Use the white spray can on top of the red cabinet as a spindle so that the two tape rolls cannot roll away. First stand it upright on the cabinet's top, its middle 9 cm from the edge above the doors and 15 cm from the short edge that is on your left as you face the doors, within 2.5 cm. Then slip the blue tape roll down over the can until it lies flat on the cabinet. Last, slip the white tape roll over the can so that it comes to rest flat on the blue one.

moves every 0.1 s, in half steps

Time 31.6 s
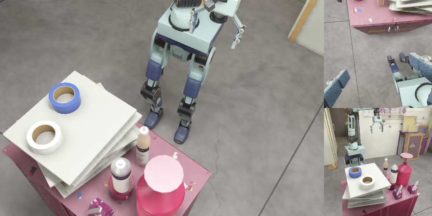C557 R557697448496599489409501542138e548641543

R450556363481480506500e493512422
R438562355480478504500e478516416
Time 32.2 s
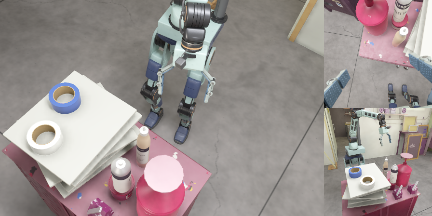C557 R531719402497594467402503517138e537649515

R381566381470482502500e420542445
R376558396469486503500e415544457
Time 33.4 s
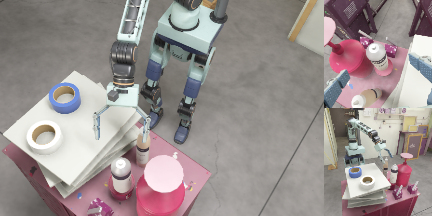C557 R485736374498577436400500504138e505667503

hold
R501510492500498500460
R503520482
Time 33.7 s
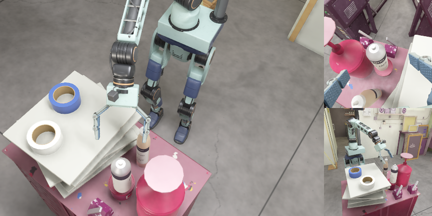C557 R485737373498577436400500503138e505668502

R505534469
R507546459
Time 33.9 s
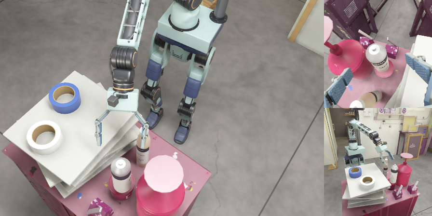C557 R486740370498577436400500503120e505670499

R503554455
R500556455
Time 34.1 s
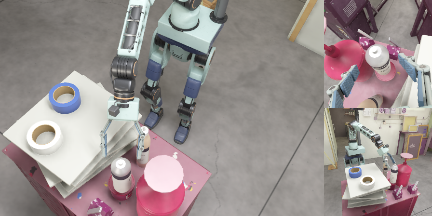C557 R486745366499577436400500503099e504675494

R500546460
R499536469
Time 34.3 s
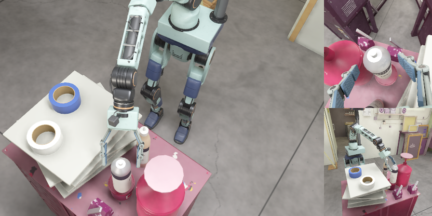C557 R486752360499577436400500503098e504681489

R499526480
R499518487
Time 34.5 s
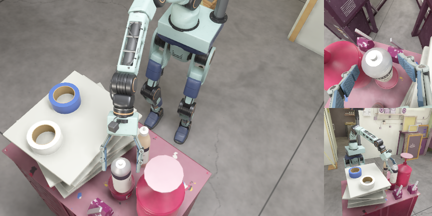C557 R486755358499577436400500503098e504684487

R499508493
R500502497
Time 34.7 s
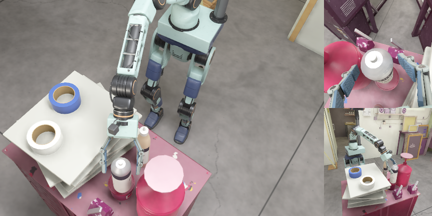C557 R486756357498577436400500503098e504685486

hold
R500500500500500500460
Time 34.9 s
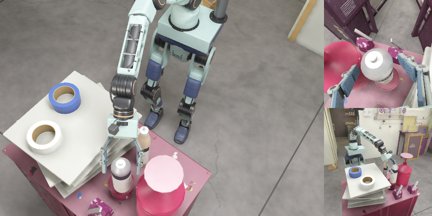C557 R486756357498577436400500503098e504685486

R500500500500500500460
R500500500500500500460
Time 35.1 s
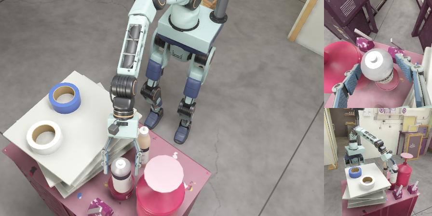C557 R486756357498577436400500503081e504685486

R500500500500500500460
R500500500500500500460
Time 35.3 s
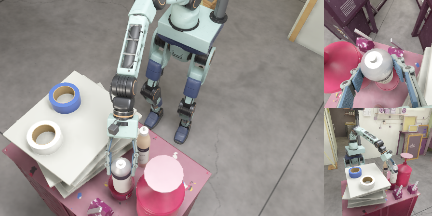C557 R486756357498577436400500503065e504685486

R500500500500500500490
R500500500500500500490
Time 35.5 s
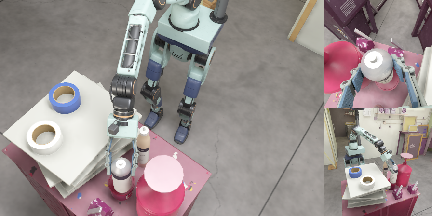C557 R486756357498577436400500503065e505685486

R500500500500500500490
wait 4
R500486500
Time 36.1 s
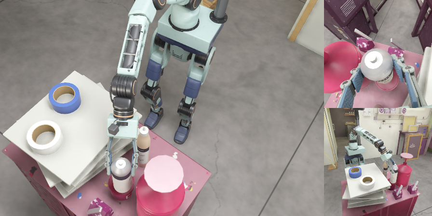C557 R486756357498577436400500503065e505685486

R500468500
R501438502498502501500
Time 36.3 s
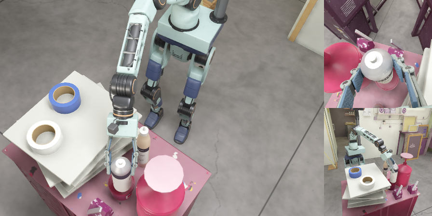C557 R486752357498577436400500503065e505684486

R504416505498504501500
R509398513498510501500
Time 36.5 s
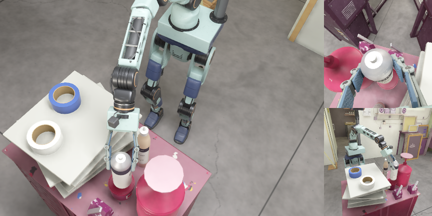C557 R486743357497577436400500505065e507681487

R514394519498516501500
R528400529498522501500
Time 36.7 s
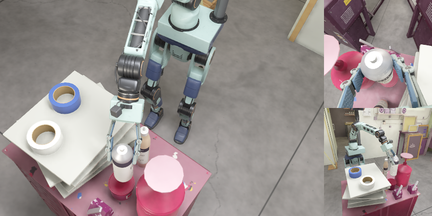C557 R488732360492577436401499512065e511676489

R540408534500526500500
R558426537500528500500
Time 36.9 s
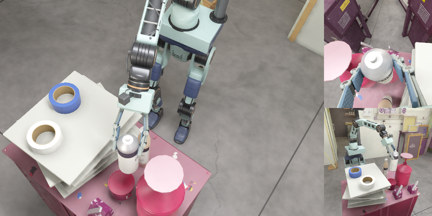C557 R493723364485577438403500523065e518668493

R574440536500526500500
R587454536499522498500e563454533
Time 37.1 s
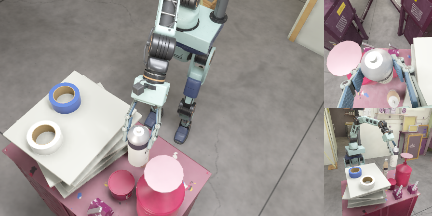C557 R499718367480577439405499530065e526662496

R591466535499518498500
R588494535500518500500
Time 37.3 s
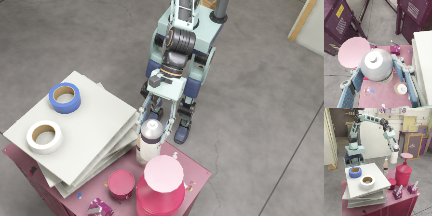C557 R511714371475576440408500539065e532658500

R581520533500520500500
R569552530500522500500
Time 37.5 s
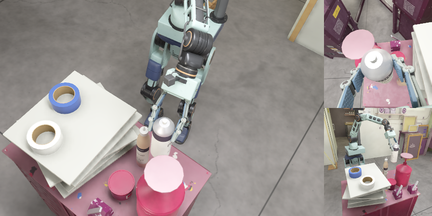C557 R520718374470576442411500546065e539656501

R556572531502522499500
R541586526502518499500
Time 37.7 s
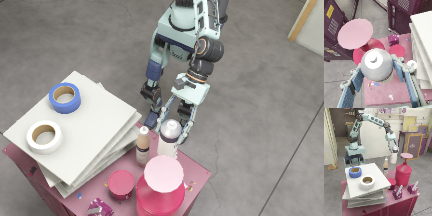C557 R525727377465576445415500553065e544655501

R532594522502516499500
R527598522502516499500
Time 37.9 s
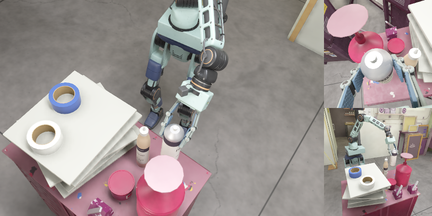C557 R528738379462576447419500558065e548656500

R523596520502516499500
R520598520502514499500
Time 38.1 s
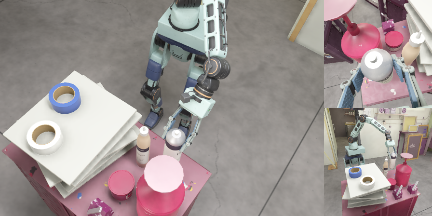C557 R530746381460576449421500562065e552659497

R517594514500510500500
R513586512500508500500e521528469
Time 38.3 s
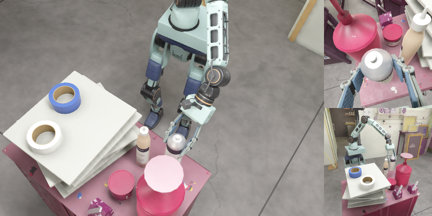C557 R532759383457576451424500565065e556662493

R508574509e515528471
R504554505502502499500
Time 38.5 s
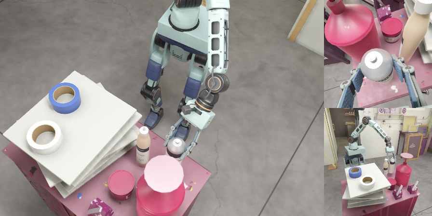C557 R533767383457576452425500566065e558665490

R501536504
R501516502
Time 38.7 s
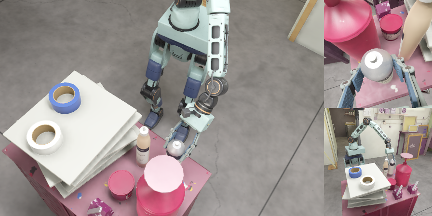C557 R533771383457577452426499567065e558667488

hold
R501496502
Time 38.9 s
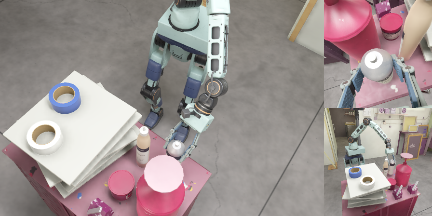C557 R533771383457577452426499567065e559667488

hold
R500498503
R497506503
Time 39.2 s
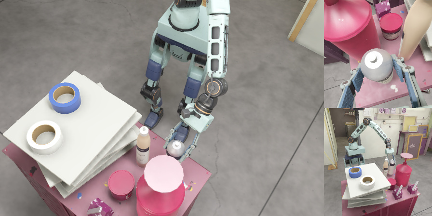C557 R532771383457577452426499567065e559667488

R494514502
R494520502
